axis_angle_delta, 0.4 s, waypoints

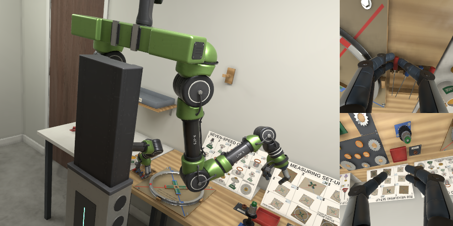R 455 -516 324, 37 -4 -93, 10 99 0, 38, tips 0 -28 145, 12 27 147, -12 27 147. L 396 186 19, 4 0 -100, -2 100 0, 6, tips 0 11 145, 12 -12 147, -12 -12 147. Base. Camera -752 -694 914, 79 52 -31, 59 -80 16

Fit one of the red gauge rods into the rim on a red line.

right position: 0.0 -0.1 -0.1; rotation: 0.53 0.33 -0.78 0.2; gripper: 3.9; thumb: 0.0 0.0 0.0; index: 0.0 0.1 0.0; middle: 0.0 0.0 0.0
left position: -1.4 0.4 2.8; rotation: -0.02 0.03 -1.00 7.9; gripper: 0.0; thumb: 0.0 -0.8 -0.3; index: 0.0 0.7 -0.2; middle: 0.0 0.7 -0.2
base: 0.0 0.0 0.0
